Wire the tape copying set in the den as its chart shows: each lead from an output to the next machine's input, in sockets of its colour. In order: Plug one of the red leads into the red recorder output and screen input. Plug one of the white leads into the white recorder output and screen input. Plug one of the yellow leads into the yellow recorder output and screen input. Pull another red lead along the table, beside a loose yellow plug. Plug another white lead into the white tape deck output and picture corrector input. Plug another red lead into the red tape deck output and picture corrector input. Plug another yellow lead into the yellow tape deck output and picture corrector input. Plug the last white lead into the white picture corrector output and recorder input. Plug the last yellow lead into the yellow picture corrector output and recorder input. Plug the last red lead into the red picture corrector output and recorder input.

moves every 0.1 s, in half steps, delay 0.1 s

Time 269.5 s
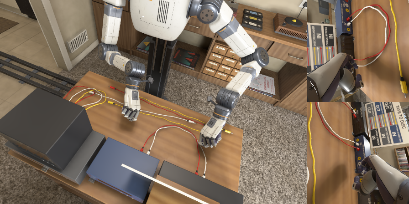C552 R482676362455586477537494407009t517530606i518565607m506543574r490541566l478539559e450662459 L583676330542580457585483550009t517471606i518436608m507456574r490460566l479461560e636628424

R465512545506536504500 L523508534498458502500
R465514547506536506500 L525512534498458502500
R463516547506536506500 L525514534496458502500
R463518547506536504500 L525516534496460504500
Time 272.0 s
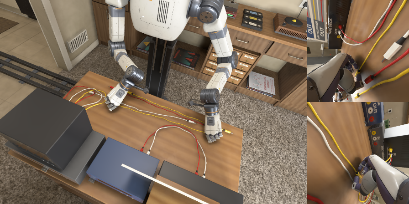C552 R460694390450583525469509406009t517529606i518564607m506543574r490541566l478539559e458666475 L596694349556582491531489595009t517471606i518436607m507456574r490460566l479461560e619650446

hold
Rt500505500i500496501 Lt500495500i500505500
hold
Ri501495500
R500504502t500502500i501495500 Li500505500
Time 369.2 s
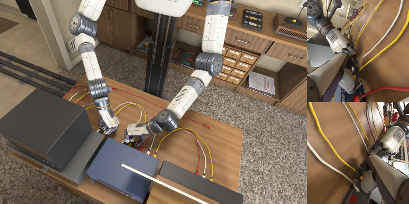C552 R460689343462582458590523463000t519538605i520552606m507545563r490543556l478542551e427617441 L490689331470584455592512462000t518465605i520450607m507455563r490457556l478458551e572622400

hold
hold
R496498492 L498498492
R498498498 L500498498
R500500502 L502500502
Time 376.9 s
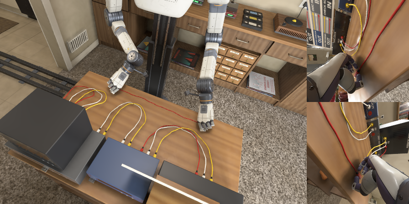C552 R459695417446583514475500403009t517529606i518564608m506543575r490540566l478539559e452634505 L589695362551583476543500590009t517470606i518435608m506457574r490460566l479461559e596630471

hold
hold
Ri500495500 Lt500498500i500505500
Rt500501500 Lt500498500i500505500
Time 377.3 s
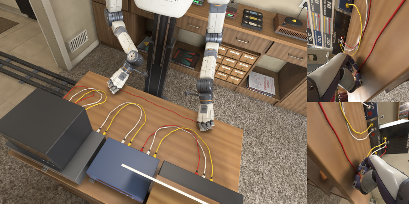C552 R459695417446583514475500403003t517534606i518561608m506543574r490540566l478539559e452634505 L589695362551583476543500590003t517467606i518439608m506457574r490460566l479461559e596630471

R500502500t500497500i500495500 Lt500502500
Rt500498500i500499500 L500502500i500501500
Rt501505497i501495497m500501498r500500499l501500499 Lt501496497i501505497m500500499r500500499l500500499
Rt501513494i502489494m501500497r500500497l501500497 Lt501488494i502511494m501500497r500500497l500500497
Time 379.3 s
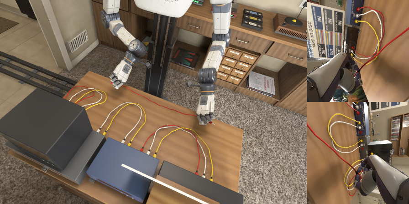C552 R463669403435576496504498400002t518534606i519557607m506545562r490543556l478542551e447635497 L580669353553576461562497578001t517466606i519443608m507455563r490457556l478458551e608627462

R505434430496462508500t501507496i501494497 L451432457498534488500t501494497i501506496
R501452438496462506500t501508495i501493496 L437446471500536490500
R497470448498462502500t501510494i502491495 L416468486502538494500
R497480452498462498500t501512494i502490494 L396480494504540496500
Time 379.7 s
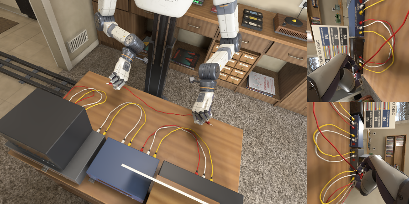C552 R464659391434573480526497403002t518534606i519557607m506545562r490543556l478542551e442634490 L570658346549572451576492564001t517466606i518443608m507455563r490457556l478458551e614625452

R495486452498460496500t501513493i502488493 L382490500506542496500
R493490452500460494500t502514492i503487492 L380492502506542496500t501493496i501507495
R493492450500458494500t502514492 L380494502506544498500t501491495i502509494
R493494450500456494500t502515492i498486491 L380494502506544498500t501489494i502510493
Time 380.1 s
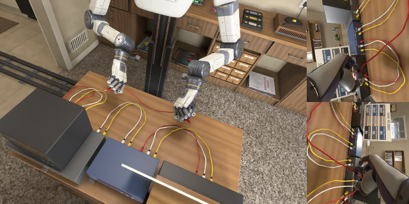C552 R464656381443574464550496413001t517535606i521557608m506545562r490543556l478542551e430631485 L547656346536572441591488541001t518466606i518443608m507455563r490457556l478458551e612626439

R493496450500456494500t503516491 L380494502506544498500t501488493i502511493
R491498450500458494500 L378494502506544498500t502486492i503513492
R491502454500462494500 L380496502506542498500i503513491e445504431
R489508456502464494500 L382500500506542496500t502484491i503515491e437502433
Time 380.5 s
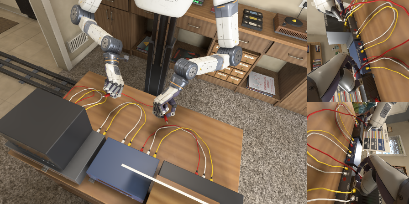C552 R463655371458575449572494431001t518535607i520557608m506545562r490543556l478542551e416623477 L523655346519574436598485512001t518466606i518443608m507455563r490457556l478458551e605626425

R485524456504466492500 L388520498508540496500
R477542454504468490500 L394544494510538494500
R471568461506476488500 L406572492512532492500
R467584467510484488500 L416586490512530492500
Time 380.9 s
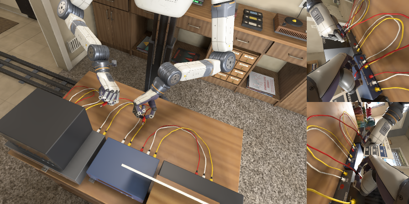C552 R460662361475578443586491450001t518535607i520557608m506545562r490543556l478542551e405612466 L499662345505577437596480483001t518466606i519444608m507455563r490457556l478458551e588626410

R465594473512490490500 L424594489512526492500
R466590475510492490500 L428592489510524492500
R468580479508494492500 L436580489508518494500
R468566483 L448566489506512496500
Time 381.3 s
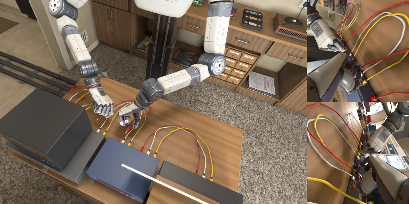C552 R454680356484583447588488454001t518535607i520557608m506545562r490543556l478542551e403606454 L485680343500581442591476467001t518466606i519444608m507455563r490457556l478458551e574624403

R468552487 L458552491504506500500
R472542491t501515492i501487492 L468542493502504500500
R480522492t501510495i501491495 L482524496
Rt501508496i500492496 Lt502486493i502513492
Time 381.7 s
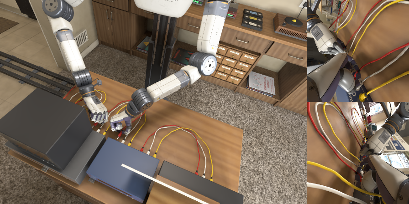C552 R448688354484584448588488454001t517535606i521557608m506545562r490543556l478542551e403600446 L478688341499582443590475463001t518466606i519444608m507455563r490457556l478458551e564623401

Lt501491496i501509495r500500499
L500500500t501493497i501507496
Rt501508496
hold
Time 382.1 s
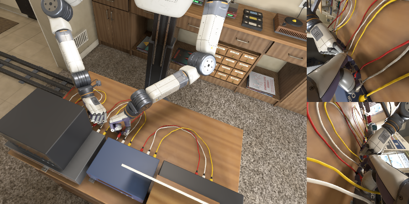C552 R448688354484584448588488454001t517535607i519557608m506545562r490543556l478542551e403600445 L478688341499582443590476463001t518466607i519444608m507455563r490457555l478458551e564623401

hold
hold
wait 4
Re500500500
Re502508508
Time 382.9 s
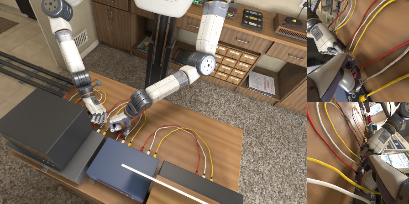C552 R448688354484584448588488454001t517535607i519557608m506545562r490543556l478542551e403600445 L478688341499582443590476463001t518466607i519444608m507455563r490457555l478458551e564623401

Re506524522
Re513538534
Re519546542
Re525548542
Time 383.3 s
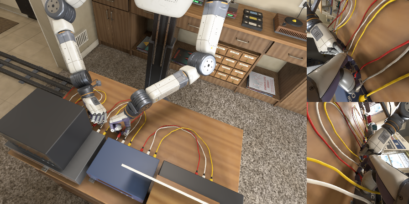C552 R448688354484584448588488454001t517535607i519557608m506545562r490543556l478542551e404604449 L478688341499582443590476463001t518466607i519444608m507455563r490457555l478458551e564623401

Re529550539
Re533548537
R500502500500500500500e539548535
Re545548533
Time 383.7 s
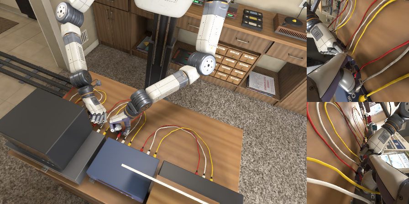C552 R448688354485584448588488455001t517535607i519557608m506545562r490543556l478542551e411615458 L478688341499582443590476463001t518466607i519444608m507455563r490457555l478458551e564623401

Re549546531
Re553546529
Re558542525
R498500500e552534519
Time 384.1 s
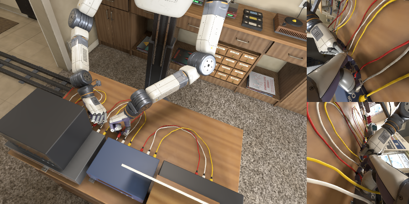C552 R448688354485584448588488455001t517535607i519557608m506545562r490543556l478542551e421624464 L478688341499582443590476463001t518466607i519444608m507455563r490457555l478458551e564623401

Re532520509
hold
R500500500
hold
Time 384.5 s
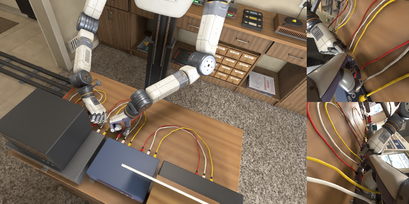C552 R448688354485584448588488454001t517535607i519557608m506545562r490543556l478542551e425627465 L477688341499582443590476463001t518466607i519444608m507455563r490457555l478458551e564623401

hold
R500502490 L498500492
R500502482 L496500484
R498502478 L492500480
R496502480 L492500482
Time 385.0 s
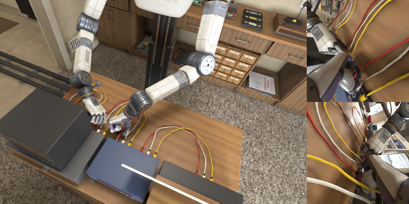C552 R448689352484584448588488454001t517535607i519557608m506545562r490543556l478542551e425626463 L477688340499582443590476463001t518466607i519444608m507455563r490457555l478458551e563622401

R496502484 L494500486
R496500488 L496500490
R498502490t501510495i501491495
Rt501512494i501490494
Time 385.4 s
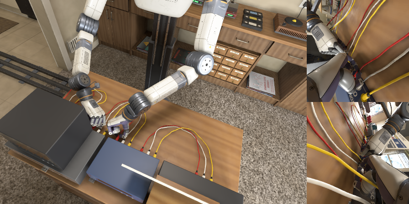C552 R447689350485584448588488455001t517534607i519556608m506545562r490543556l478542551e426626461 L476688337499582443590476463001t518466607i519444608m507455563r490457555l478458551e561621399

Rt502513493i502488493
R500502496t502515492i503487492
Rt502517490i503486491
Ri503485490
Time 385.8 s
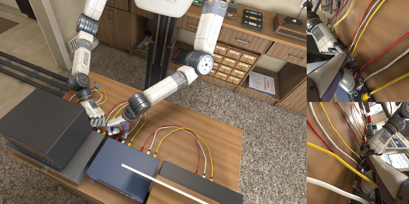C552 R447689349485584448588488455002t518534607i518556608m506545562r490543556l478542551e426626460 L476688337499582443590476463001t518466607i519444608m507455563r490457555l478458551e560621399

L500502496
R500502494 L498502494
L496500492
hold
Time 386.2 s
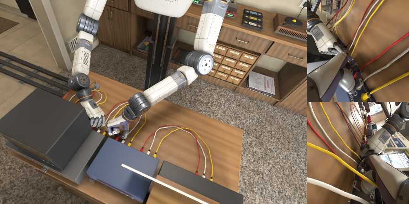C552 R447689349485584448588488455002t518534607i519556608m506545562r490543556l478542551e426626460 L476688337499582443590476463001t518466607i519444608m507455563r490457555l478458551e560621399

Lt501492496i501508495
Lt501490495i501509494
Lt501489494i502511493
Lt502486493i503513492
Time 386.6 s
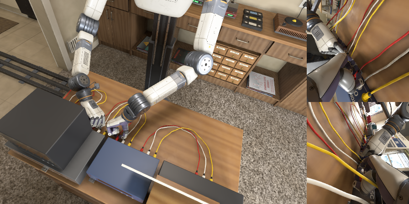C552 R447689349485584448588488455002t518534607i519556608m506545562r490543556l478542551e426626460 L475688336499582443590476463001t518466607i518444608m507455563r490457555l478458551e560621398

R496502496 Lt502485492i503514491
R494500496 L498502494t502484491
hold
hold
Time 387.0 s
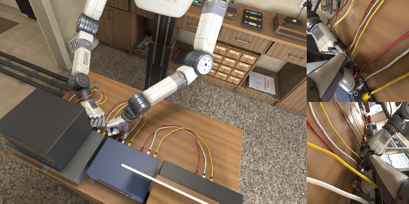C552 R447689349485584448588488455001t518534607i519556608m506545562r490543556l478542551e426626460 L475688336499582443590476463001t519466607i519444608m507455563r490457555l478458551e559620398

L500500496
hold
hold
hold
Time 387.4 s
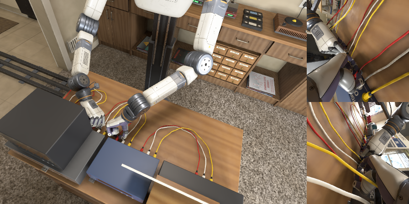C552 R447689349485584448588488455001t518534607i519556608m506545562r490543556l478542551e426626460 L475688336499582443590476463001t519466607i519444608m507455563r490457555l478458551e559620398

R494500490 L498502492
R492500486 L496502488
hold
hold
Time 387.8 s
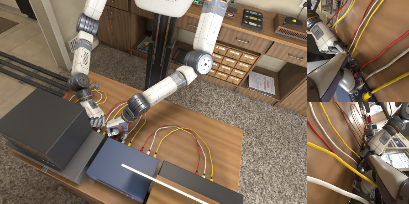C552 R447689349485584448588488455001t519534607i519556608m506545562r490543556l478542551e426626459 L475688336499582443590476463001t519466607i519444608m507455563r490457555l478458551e558620398

hold
L498500492
Rt501519489
hold
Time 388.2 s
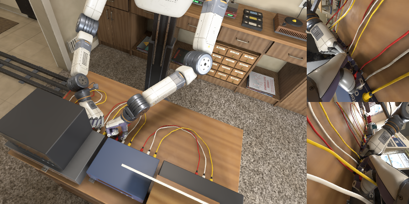C552 R446688348485584448588488455001t519533608i519555607m506545562r490543556l478542551e426625459 L475688335499582443590476463001t519466607i519444608m507455563r490457555l478458551e558620398

hold
R496502492
R496502490
R496500490
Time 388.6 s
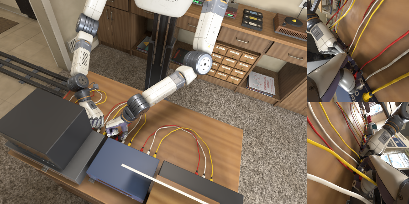C552 R446688348485584448588488455001t519533608i519554607m506545562r490543556l478542551e426625458 L475688335499582443590476463001t519466607i519444608m507455563r490457555l478458551e558620398

hold
R498502494
hold
hold
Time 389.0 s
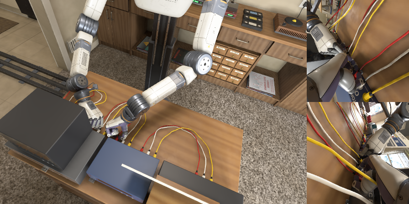C552 R446688347485584448588488455001t519533609i520553606m506545562r490543556l478542550e426625458 L475688335499582443590476463001t519466607i519444608m507455563r490457555l478458551e558620398

hold
hold
R498502494
R496502492 Lt500484491
hold
